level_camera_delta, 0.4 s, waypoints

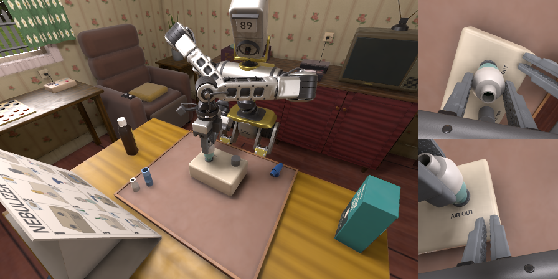R -16 485 590, -34 78 -53, -84 0 55, 7. L -16 437 523, 0 100 0, 43 0 90, 41. Base. Camera 584, -2 62 79, 100 3 0

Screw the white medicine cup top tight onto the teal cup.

R499507501502500499501 L500501500500598499495 B500500500
